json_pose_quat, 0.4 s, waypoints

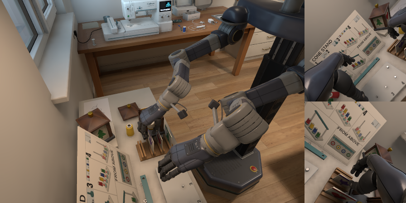R 652 10 130, 5 -2 -100, 99 -13 6, 16, tips 15 31 125, 24 62 125, 6 62 125, -10 41 66, -22 39 59. L 652 242 231, 0 0 -100, -92 40 0, 96, tips 15 12 123, 21 -106 124, 4 -106 125, -12 -107 122, -28 -104 102. Camera 834 446 728, -31 -68 -67, -90 43 -2
{"right": {"position": [0.652, 0.010, 0.130], "rotation": [0.024, 0.750, 0.661, 0.015], "gripper": 0.016, "thumb": [0.015, 0.031, 0.125], "index": [0.024, 0.062, 0.125], "middle": [0.006, 0.062, 0.125], "ring": [-0.010, 0.041, 0.066], "little": [-0.022, 0.039, 0.059]}, "left": {"position": [0.652, 0.242, 0.231], "rotation": [0.000, -0.548, 0.836, 0.000], "gripper": 0.096, "thumb": [0.015, 0.012, 0.123], "index": [0.021, -0.106, 0.124], "middle": [0.004, -0.106, 0.125], "ring": [-0.012, -0.107, 0.122], "little": [-0.028, -0.104, 0.102]}}

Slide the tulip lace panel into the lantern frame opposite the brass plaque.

{"right": {"position": [0.651, 0.007, 0.094], "rotation": [0.020, 0.750, 0.661, 0.016], "index": [0.024, 0.063, 0.125], "ring": [-0.010, 0.041, 0.065], "little": [-0.021, 0.038, 0.059]}, "left": {"rotation": [0.001, -0.548, 0.836, 0.000]}}
